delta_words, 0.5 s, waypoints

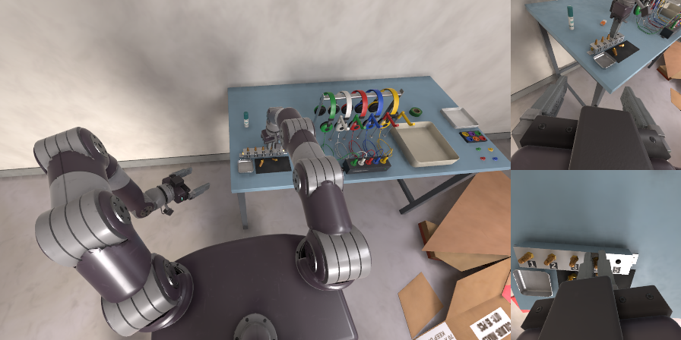R 76 794 643, -3 100 9, 94 0 35, 11. L -226 689 397, 58 45 68, 75 3 -66, 94. Camera 837, 0 84 54, 100 0 0

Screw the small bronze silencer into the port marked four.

R right 0 tipaway 0 open 11 L right 0
